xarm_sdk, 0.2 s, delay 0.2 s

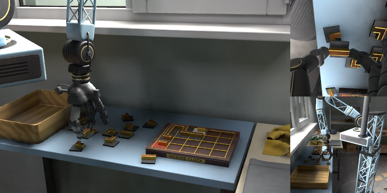R 375 208 72, -2 -1 -100, 79 61 -2, 42, tips 0 -33 176, 30 99 175, 0 33 178, -30 99 175. Camera -61 -992 624, 47 82 -33, 86 -51 -3
arm.set_servo_cartesian([375.3, 208.5, 71.6, -178.8, -0.1, 127.8])
arm.set_gripper_position(236)
arm.move_thumb(0.0, -32.9, 175.8)
arm.move_index(30.3, 99.4, 174.8)
arm.move_middle(0.0, 32.7, 177.9)
arm.move_ring(-30.3, 99.3, 174.8)

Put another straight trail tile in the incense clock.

arm.set_servo_cartesian([470.7, 129.7, 81.1, -178.7, 0.1, 127.7])
arm.set_gripper_position(156)
arm.move_thumb(0.0, -23.3, 173.1)
arm.move_index(30.3, 100.0, 174.4)
arm.move_middle(0.0, 17.2, 173.6)
arm.move_ring(-30.3, 100.0, 174.4)
